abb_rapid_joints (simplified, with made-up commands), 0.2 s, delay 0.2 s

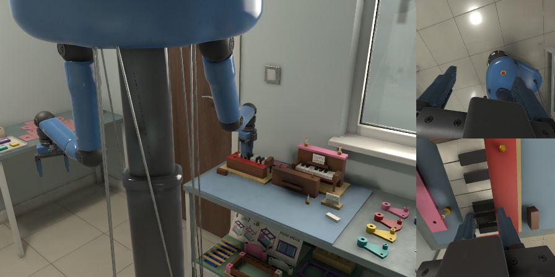R joints 25 24 63 0 -87 110, 532 -423 836, 0 0 -100, -71 71 0, 38. L joints 44 -5 112 0 -107 -27, 310 440 899, 0 0 -100, 30 -95 0, 94. Torso joints 765. Base. Camera -1088 -81 1563, 93 -8 -37, -9 -100 -1
T_ROB_R: MoveAbsJ [24.7,24.1,63.0,0.1,-86.9,110.1], v10, fine, tool0;
T_ROB_R: g_MoveTo 38.0;
T_ROB_L: MoveAbsJ [44.3,-4.7,111.8,0.0,-107.1,-27.0], v10, fine, tool0;
T_ROB_L: g_MoveTo 94.0;
Set_torso [765.1];
Set_base [0.0,0.0,0.0];

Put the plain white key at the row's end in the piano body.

T_ROB_R: MoveAbsJ [24.9,23.3,66.4,0.1,-89.6,109.7], v80, fine, tool0;
T_ROB_R: g_MoveTo 38.1;
Set_base [-0.1,-0.1,0.0];
